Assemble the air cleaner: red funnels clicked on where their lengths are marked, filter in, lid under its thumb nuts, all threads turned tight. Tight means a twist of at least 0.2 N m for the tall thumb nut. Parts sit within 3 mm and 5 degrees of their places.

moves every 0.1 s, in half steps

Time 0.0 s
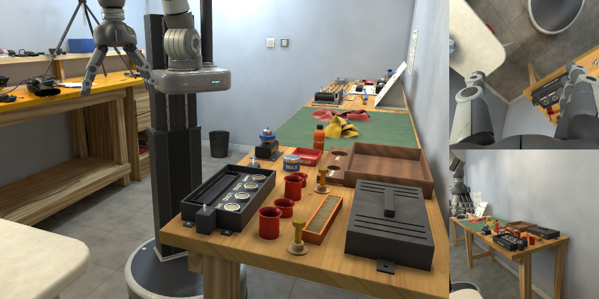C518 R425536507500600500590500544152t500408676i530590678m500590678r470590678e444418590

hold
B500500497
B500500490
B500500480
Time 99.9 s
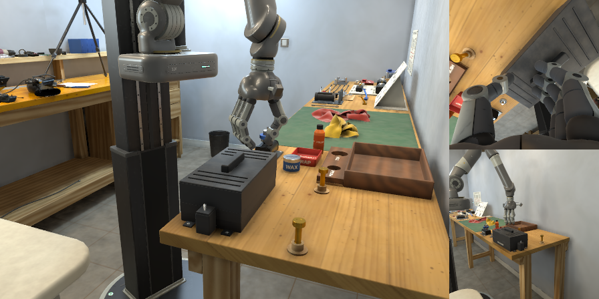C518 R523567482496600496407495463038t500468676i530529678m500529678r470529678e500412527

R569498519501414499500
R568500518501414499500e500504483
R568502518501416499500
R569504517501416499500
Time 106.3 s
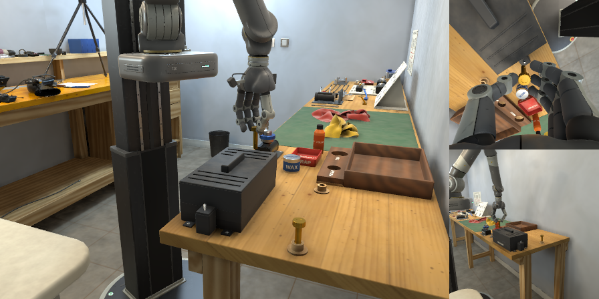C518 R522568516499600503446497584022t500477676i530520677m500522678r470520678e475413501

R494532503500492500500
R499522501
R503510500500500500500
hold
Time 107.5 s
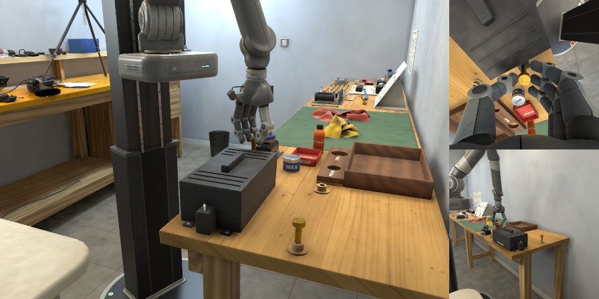C518 R521576517498600503443497582022t500477676i530520677m500522678r470520678e482418498

R500502500
hold
R500500500
hold
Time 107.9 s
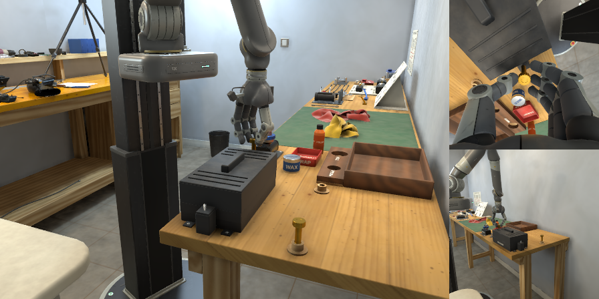C518 R521577517498600503443497582022t500477676i530520677m500522678r470520678e483419498

hold
R497500500497500497500t500505499i500498500m500495499r500498500
R497500500494500497500t500517494i500492498m500489497r500492498
R500506503t500530486i500485495m500481493r500485494
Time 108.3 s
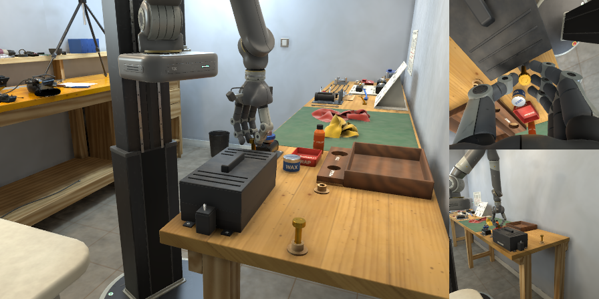C518 R521577516500600501443499582020t500479675i530517677m500522678r470518677e484417500

R500514503499504499500t500533482i500484493m500477491r500484493
R500512500500522500500t500524487i500491496r500491496
R500502497500546500500t500516493i500497500m500474492r500498500
R500500500500572500500t500510497i500503503m500475493r500503503
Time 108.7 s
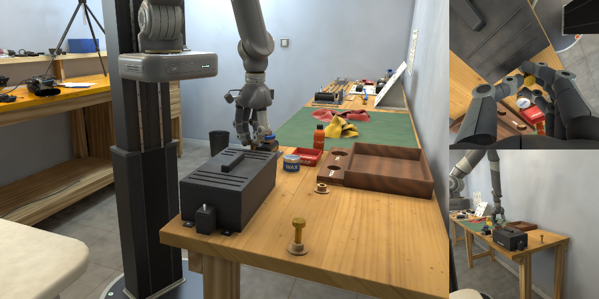C518 R521579517500600500459500591017t500489671i530503672m500529680r470504672e487418501

R500500500500592500500t500506499i500504503m500477493r500504503
R500502500500600500500t500504499i500505502m500479494r500505502
R499502501500602500500t500502500i500505502m500482495r500505502
R499500501500604500500t500500501i500506502m500484495r500506502
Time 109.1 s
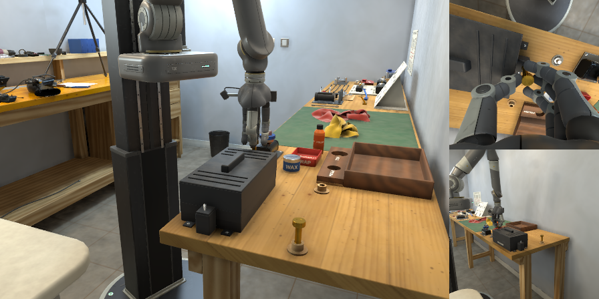C518 R521579517500600500531499595019t500484674i530509675m500526679r470510675e490416507

R500502500500604500500t500499500i500506502m500486496r500506502e518494524
R500502500500604500500m500488497
R501502501500604500500t500504499i500503501r500503501
R501502501500602500500t500506498i500501500m500489496r500501500
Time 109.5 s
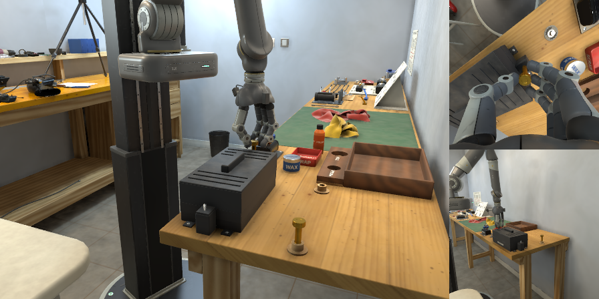C518 R521579517501600500590500543020t500479676i530514677m500522679r470515677e494414513

R501500501500602500500t500511496i500498499m500487495r500498499
R500500500501604501500t500512496i500497499m500487496r500497499
R500502500501604501500t500513495i500497499r500497499
R500500500500602500500m500486495
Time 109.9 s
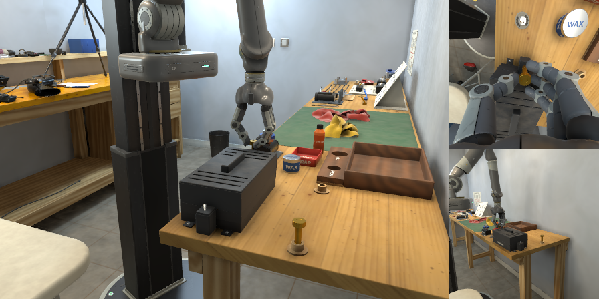C518 R521579517500600500594500465019t500479676i530512676m500522678r470513676e497414519

R501500499500602500500t500512496
R501502499500602500500t500511496m500486495
R500500497500602500500
R499500499500602500500t500510496
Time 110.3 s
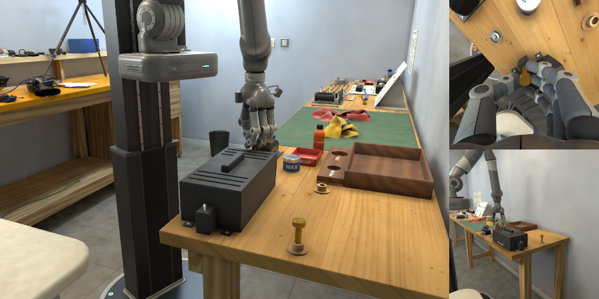C518 R521579517500600500541500409019t500479676i530511676m500522678r470513676e500413524

R499500499500602500500t500510497i500501501m500487496r500501501
R499500499500604500500
R497500497500602500500
R496500499500602500500t500509497
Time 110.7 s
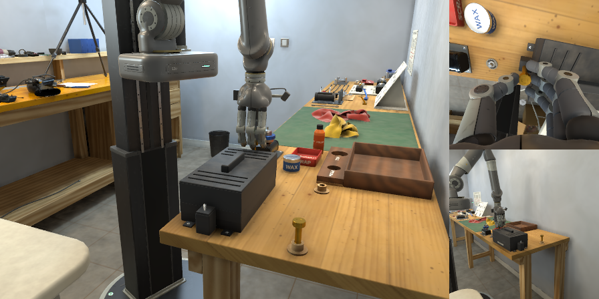C518 R521579517500600500463500407019t500479676i530512677m500522678r470514677e502413528

R497502500500600500500m500489496
R497502500501586501500t500508498i500501500m500490497r500501500
R497500500501568501500t500507498
R496500501500540500500t500506498i500502500r500502500
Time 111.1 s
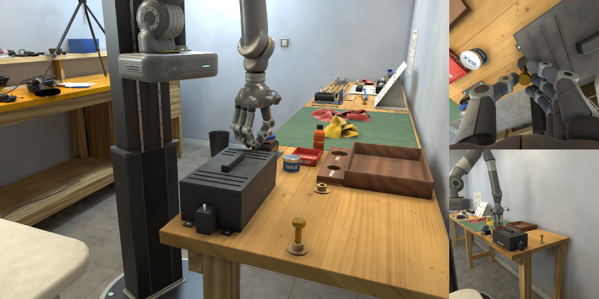C518 R522579517500600500413500450020t500478676i530513677m500522678r470514677e504413531

hold
hold
Rt500508497i500499500m500489496r500499500
Rm500491497
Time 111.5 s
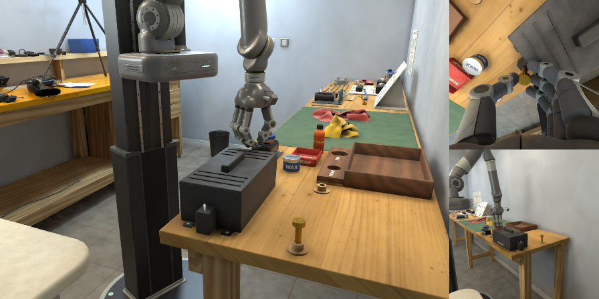C518 R521579517501600500410501456020t500478676i530514677m500521678r470515677e504413531

R496502501501494501500t500503499i500499500m500497499r500499500
R496502501501486501500t500499500i500501500m500501500r500501500
R496500501500466500500t500498500i500503500m500502500r500503500
R497500500500444500500t500497500i500505500m500503500r500505500
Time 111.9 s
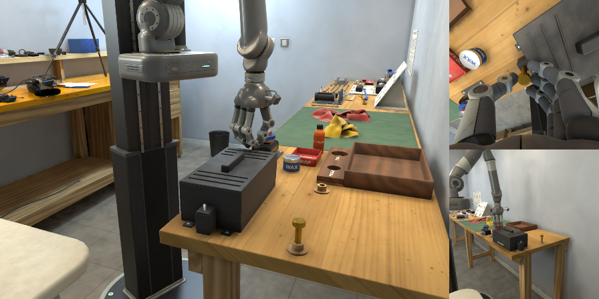C518 R521579517500600500420500440024t500476676i530515677m500523679r470516677e503413531

R499500501500422500500t500496500i500506500m500504500r500506500
R499500501500406500500t500495500i500508501r500507501
R500500500500402500500t500497499i500507501r500506501e489500477
R501500499500400500500i500505501r500505501
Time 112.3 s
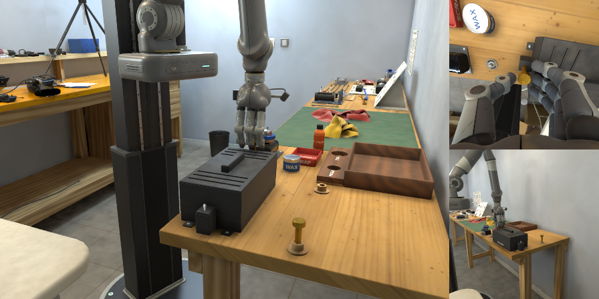C518 R521579517500600500479500402031t500471676i530523677m500526679r470524677e502413527

R501500499500402500500i500503501
R500500500500402500500
R499500501500402500500
R499500501500402500500i500501500
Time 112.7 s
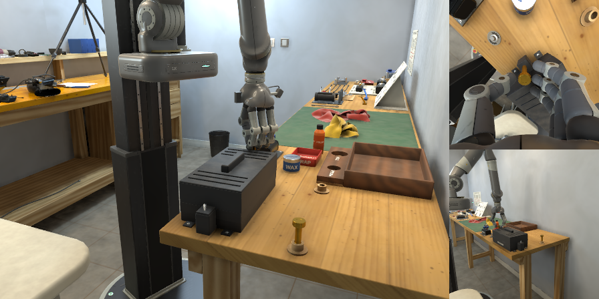C518 R521579517500600500553500415032t500471676i530525678m500526679r470525678e500413523

R500500500500402500500
R500500500500402500500
R500500500500402500500
R500500500500402500500
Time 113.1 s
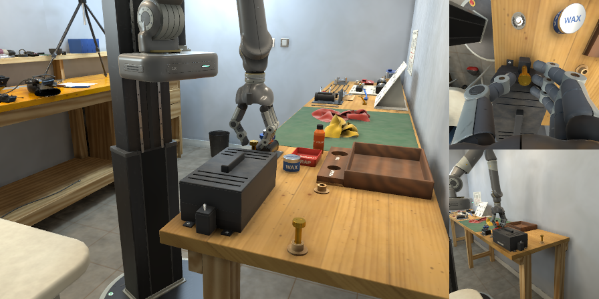C518 R521579517500600500597500476032t500471676i530526678m500526679r470526678e498414519

R499500499500402500500e481504469
R499500499500402500500
R500500500500402500500
R500500500500402500500
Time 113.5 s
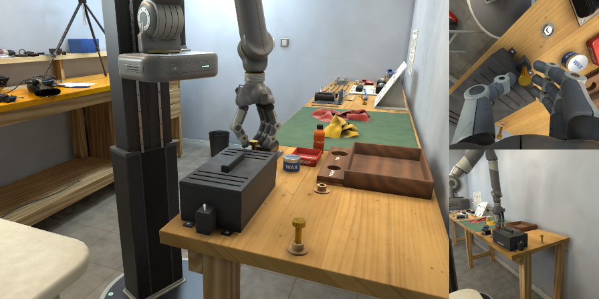C518 R521579517500600500586500551032t500471676i530526678m500526679r470526678e494415513

R500500500500402500500
R500500500500402500500
R500500500500402500500
R500500500500402500500
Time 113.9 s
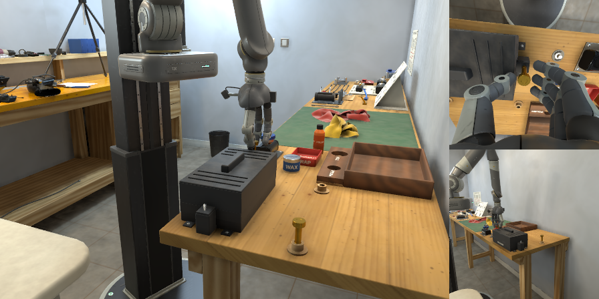C518 R521579517500600500527500596032t500471676i530526678m500526679r470526678e490416507

R500500500500402500500
R500500500500402500500
R500500500500414500500
R500500500500432500500
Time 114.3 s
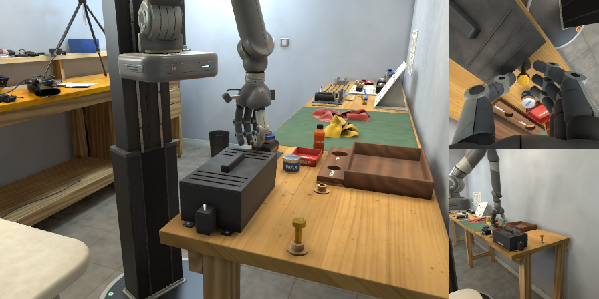C518 R521579517500600500459500591032t500471676i530526678m500526679r470526678e487418502

R500500500500462500500
R500500500500488500500
hold
hold
Rt500503500i500497500m500495499r500498500
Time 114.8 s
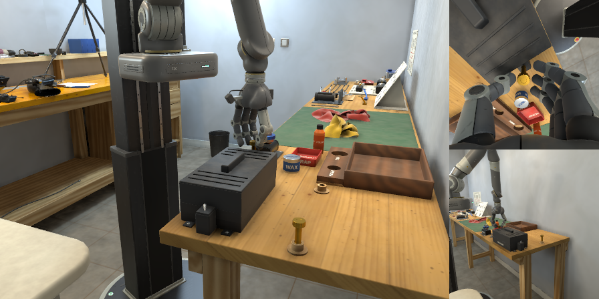C518 R521579517500600500449500586032t500471676i530526678m500526679r470526678e486418501

R500500500500502500500t500504500i500495500m500494499r500496500
R500500500500508500500t500504500i500495500
R500500500500516500500t500504500i500495500m500495500r500496500
R499500499500534500500t500504500i500496500m500496500r500496500
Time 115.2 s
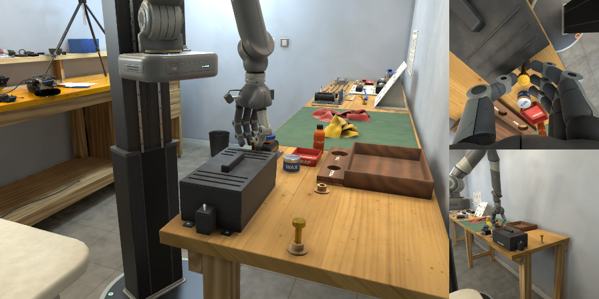C518 R521579517500600500458500591022t500475676i530520678m500521678r470521678e487418501

R499500499500556500500t500499500m500501500r500496500
R500500500500578500500t500514495i500494497m500493497r500494498e508494514
R501500501500594500500t500527487i500487494m500484494r500488495
R499500501500602500500t500534482i500484493m500479492r500485493
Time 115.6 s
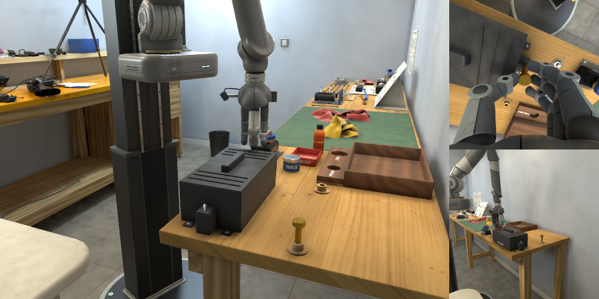C518 R521579516500600500520500598019t500480674i530510674m500522678r470512675e489417504

R500498503500604500500t500530485i500489496r500489496
R500498506500604500500t500527487m500476492
R503498506500606500500t500524489i500499501m500476492r500499501
R503498506500606500500t500520491i500502502m500477492r500502502
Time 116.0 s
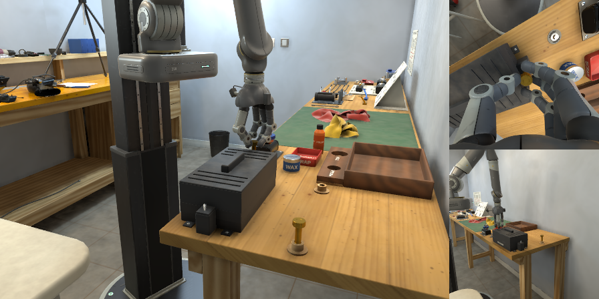C518 R520579516500600501585500552018t500482674i530503672m500524679r470504672e492415511

R504498504500606500500t500517493i500503502m500481494r500504502
R506498503500604500500t500514495i500504502m500483495r500505502
R506498503499604501500t500511496i500505502m500485496r500505502
R504500501499606501500t500510497i500505502m500484495r500505502
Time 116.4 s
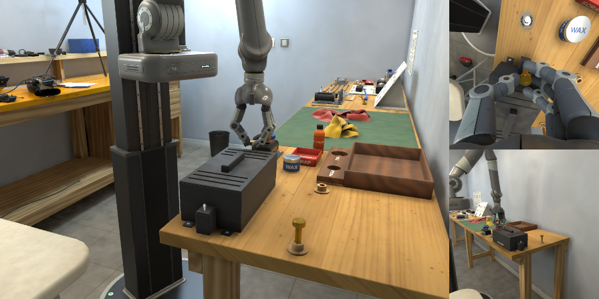C518 R521579517500600500596500474019t500481675i530508674m500523679r470509675e497414518

R504500499500606500500t500509496i500504501m500485495r500504501
R503500497500606500500t500508497i500503501r500503501
R501500499500606500500t500507497m500486496r500503501
R501500499500606500500t500509496r500501500
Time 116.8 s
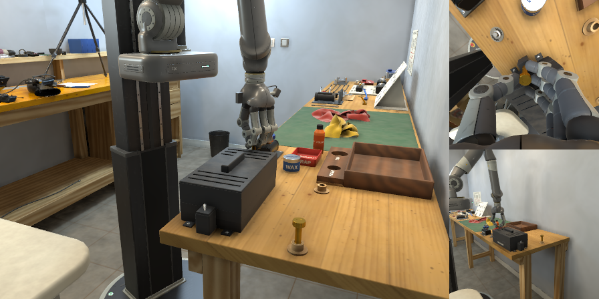C518 R521579517500600500546500411020t500479675i530511676m500522679r470513676e499413523

R500500497500604500500t500511496
R499500499500604500500t500512495i500499499m500486495r500499499e506498509
R499500499500606500500t500513495r500498499
R497500497500606500500t500514495i500498500m500484495r500498500
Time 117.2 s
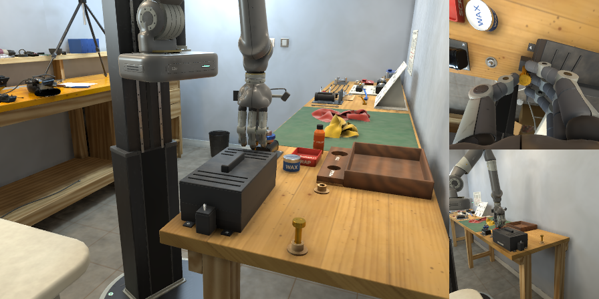C518 R521579517500600500467500406019t500479675i530510675m500522679r470512675e501413526

R496500499500602500500t500515495i500498500r500498500
R496500499500588500500r500498500
R496500499500570500500t500514495
R496500499501540501500t500512495i500501500m500487495r500501500
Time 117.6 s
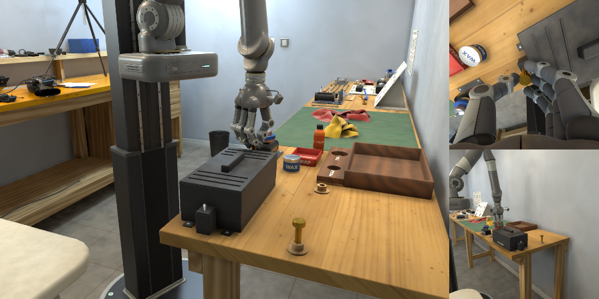C518 R522579517500600500419500442019t500479675i530508675m500522679r470510675e503413529

Rt500510497i500502501m500488496r500502501
R494500500500500500500t500508497i500503501r500503501
hold
Rt500507498i500502501r500502501
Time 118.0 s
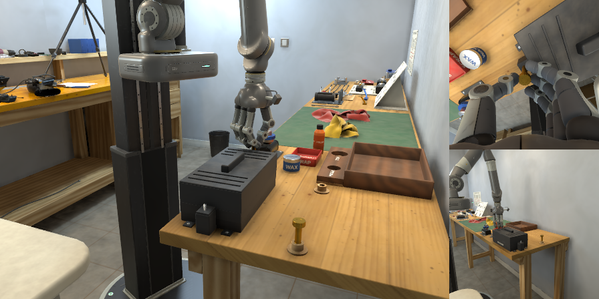C518 R521579517500600500417500444020t500479676i530511676m500522679r470513676e503413530

Rt500506498m500491497
R497500500500492500500t500502499i500499500m500497499r500500499
R497500500500484500500t500499500i500500499m500501500r500500499
R497500500501466501500t500498500i500501500m500502500r500501500
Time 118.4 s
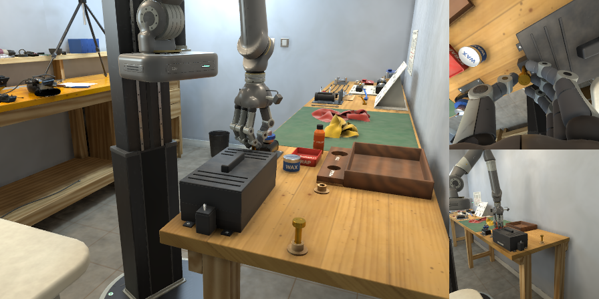C518 R521579517500600500422500437023t500477676i530511676m500523679r470513676e503413529

R497500500501444501500t500498500i500504500m500503500r500503501
R499500501500422500500t500497500i500505501m500504500r500505501
R499500501500406500500t500495500i500511501r500509501
R500500500500400500500i500510501m500502499r500509501
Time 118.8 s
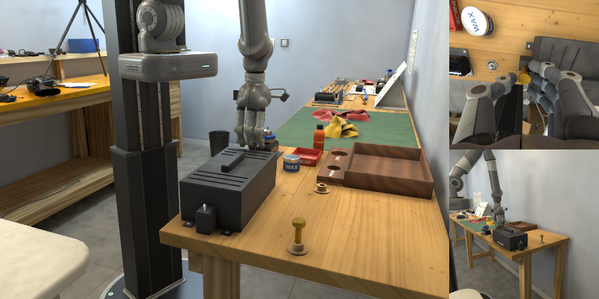C518 R521579517500600500475500403030t500473676i530519677m500526679r470520677e502413527

R500500500500400500500t500498499i500508501m500500499r500507501
R500500500500400500500i500505501r500504501
R499500499500398500500r500503501
R500500500500398500500
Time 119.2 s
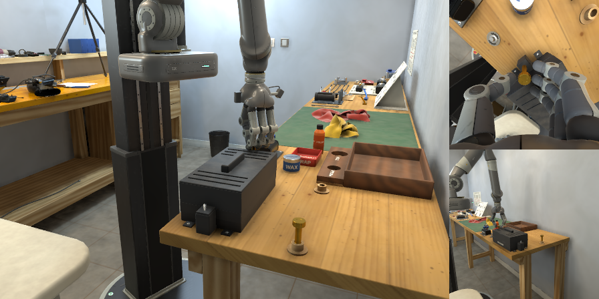C518 R521579517500600500551500414031t500472675i530525678m500526678r470525678e500413523

R500500500500400500500
R500500500500400500500
R500500500500400500500t500500501
R500500500500400500500e482504467
